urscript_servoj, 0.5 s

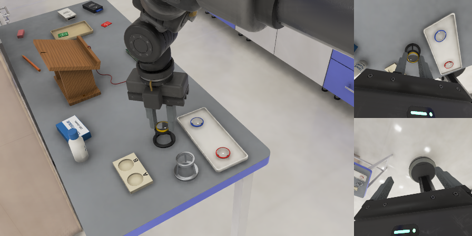R joints 135 -16 -118 78 -57 51 -172, 482 87 335, 0 0 -100, 0 -100 0, 110. L joints -59 117 9 72 -42 27 101, 414 706 52, 0 0 -100, 0 -100 0, 29. Torso joints 720. Camera -99 509 567, 70 22 -68, 25 -97 -6
servoj([2.3620, -0.2777, -2.0635, 1.3539, -0.9912, 0.8892, -3.0056]) # right
rq_move(0) # right
servoj([-1.0224, 2.0347, 0.1574, 1.2619, -0.7303, 0.4751, 1.7636]) # left
rq_move(187) # left
set_torso([0.720])

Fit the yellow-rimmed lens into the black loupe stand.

servoj([-1.0205, 2.0354, 0.1561, 1.2590, -0.7321, 0.4787, 1.7614]) # left
rq_move(195) # left
